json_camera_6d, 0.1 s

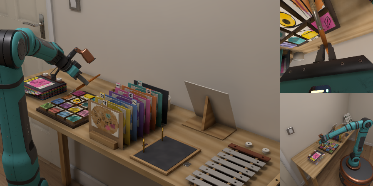R -263 -54 1948, 58 55 60, -49 -35 80, 12. Camera 817, 0 -92 -40
{"arm": {"position": [-0.263, -0.054, 1.948], "rotation": [-0.654, 0.754, -0.064, -0.487, -0.355, 0.798], "gripper": 0.012}}

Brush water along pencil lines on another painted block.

{"arm": {"position": [-0.249, -0.057, 1.955], "rotation": [-0.651, 0.756, -0.061, -0.487, -0.355, 0.798], "gripper": 0.000}}
